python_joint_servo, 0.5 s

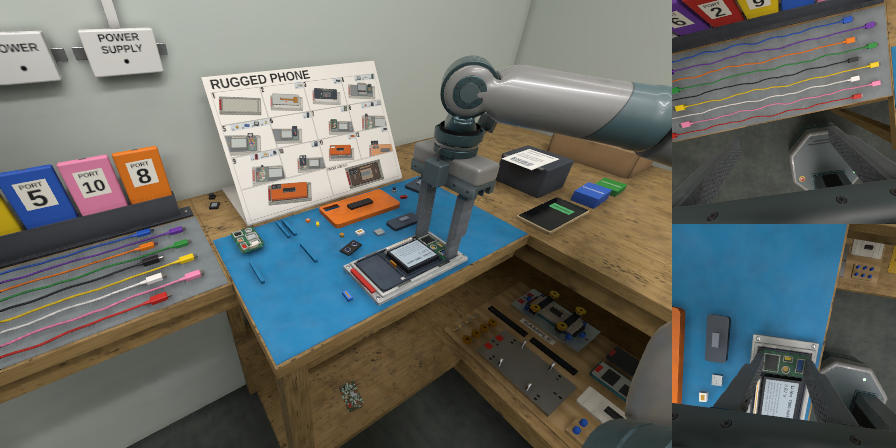R joints 127 72 -112 119 106 -97 -48, 462 -422 30, -1 0 -100, -100 -7 1, 59. L joints 145 35 -123 91 132 -94 44, 554 248 227, 0 0 -100, 0 -100 0, 128. Torso joints 462. Base. Head -28 34. Camera 132 -42 384, 73 -39 -56, -47 -88 0
right.servo_j([2.223, 1.259, -1.957, 2.075, 1.859, -1.690, -0.843])
right.gripper.move(0.059)
left.servo_j([2.529, 0.617, -2.150, 1.597, 2.304, -1.635, 0.775])
left.gripper.move(0.128)
torso.move(0.462)
base.move(0.000, 0.000, 0.000)
head.move(-0.488, 0.594)

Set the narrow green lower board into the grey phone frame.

right.servo_j([2.223, 1.264, -1.952, 2.075, 1.860, -1.687, -0.846])
right.gripper.move(0.055)
